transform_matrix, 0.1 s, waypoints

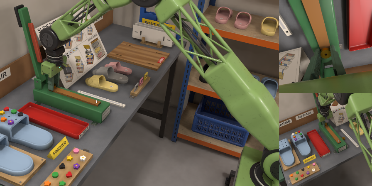R 986 -51 70, 9 0 -100, -1 100 0, 25. Camera 258 909 834, 28 -79 -54, -92 -39 10
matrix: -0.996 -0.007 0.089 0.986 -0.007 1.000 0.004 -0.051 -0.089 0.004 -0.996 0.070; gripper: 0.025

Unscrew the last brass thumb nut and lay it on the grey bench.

matrix: -0.942 -0.324 0.083 0.986 -0.323 0.946 0.032 -0.052 -0.089 0.004 -0.996 0.072; gripper: 0.017
